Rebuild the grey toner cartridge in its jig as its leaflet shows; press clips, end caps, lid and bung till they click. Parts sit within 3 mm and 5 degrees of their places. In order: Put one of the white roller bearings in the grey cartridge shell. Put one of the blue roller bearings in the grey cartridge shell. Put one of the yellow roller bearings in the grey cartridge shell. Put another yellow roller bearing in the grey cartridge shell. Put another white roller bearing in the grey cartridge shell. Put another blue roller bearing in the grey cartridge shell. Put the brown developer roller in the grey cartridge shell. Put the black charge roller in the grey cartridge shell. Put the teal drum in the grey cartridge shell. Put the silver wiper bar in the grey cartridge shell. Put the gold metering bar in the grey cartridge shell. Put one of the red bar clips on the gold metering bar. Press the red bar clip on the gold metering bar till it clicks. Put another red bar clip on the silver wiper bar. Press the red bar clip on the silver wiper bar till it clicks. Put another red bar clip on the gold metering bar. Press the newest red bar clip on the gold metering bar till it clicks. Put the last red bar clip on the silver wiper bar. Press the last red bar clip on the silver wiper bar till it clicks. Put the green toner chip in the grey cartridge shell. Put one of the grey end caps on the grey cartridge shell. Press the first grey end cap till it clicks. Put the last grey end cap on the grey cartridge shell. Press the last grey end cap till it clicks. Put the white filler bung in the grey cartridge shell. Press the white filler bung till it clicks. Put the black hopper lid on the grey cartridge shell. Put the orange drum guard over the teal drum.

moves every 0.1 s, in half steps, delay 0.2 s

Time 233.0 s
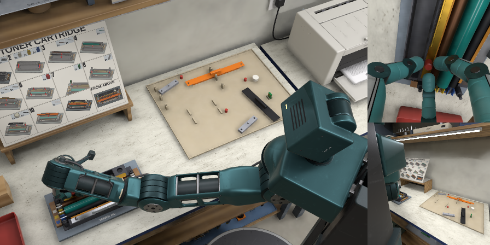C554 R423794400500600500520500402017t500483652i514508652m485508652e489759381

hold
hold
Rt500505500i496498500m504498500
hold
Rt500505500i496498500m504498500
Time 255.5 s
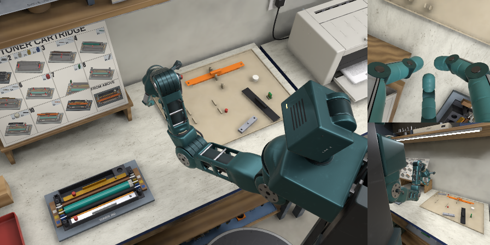C554 R486772477491597521528522407018t500483653i515509652m485509653e517779429

hold
B497500497
R500500500500502500500 B488500487
B476501472
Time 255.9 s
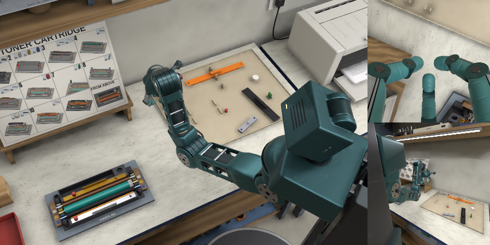C554 R486772478491597521528523407018t500483653i515509652m485509653e517779429

B463501457
R508496499 B453502446
R506496499 B445503436
R503498500 B439504429
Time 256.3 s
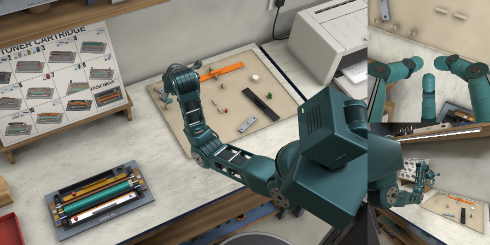C554 R506773480493597522518522404018t500483653i515509652m485509653e529779429

B436504427
B435504427
B438504430
R498500499 B444504436
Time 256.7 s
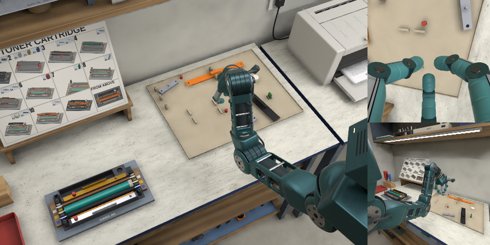C554 R552773479498597523498522403018t500483653i515509652m485509653e563779424

B453503446
B463502459
B475501473
R493502503 B487501487
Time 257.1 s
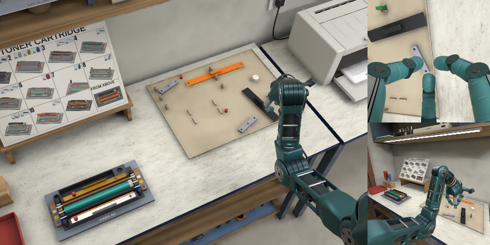C554 R591772469502597523480523405018t500483653i515509652m485509653e594779413

R493502503 B497501500
B501501511
B501501522
R498500499 B500501533
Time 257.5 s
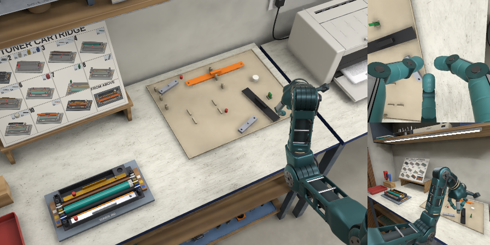C554 R597772466502597523477523405018t500483653i515509652m485509653e601779409

B500501543
B500501552
R497502500 B500501560
R497500500500498500500 B500501566
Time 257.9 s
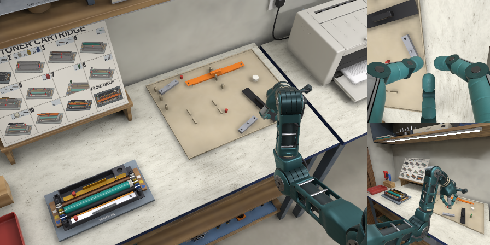C554 R582772462500597523488523403018t500483653i515509652m485509653e593779406

B500501572
R500498497 B499501576
B499501580
B500501581
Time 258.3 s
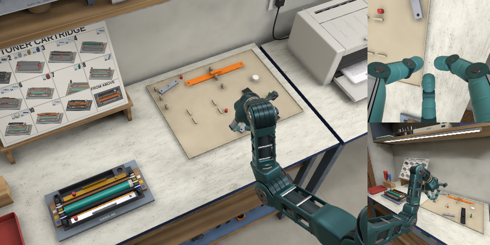C554 R554772449495597522508523403018t500483653i515509652m485509653e577779397

B500501581
B499501579
B499501576
B499501572
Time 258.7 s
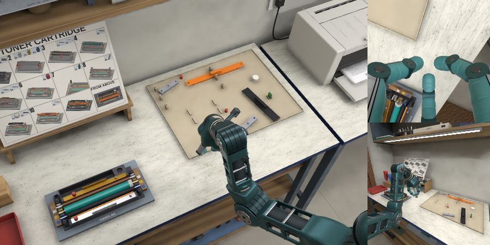C554 R529772430491597521528523407018t500483653i515509652m485509653e561779381

B499501566
B499501559
R502500501 B500501551
B500501541
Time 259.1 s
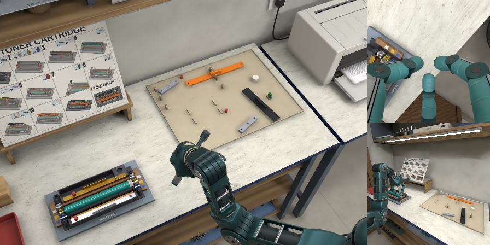C554 R508772405487597518548523415018t500483653i515509652m485509653e550779365

R500500503 B499501531
B499501520
B499501511
R500500503500502500500 B503501499
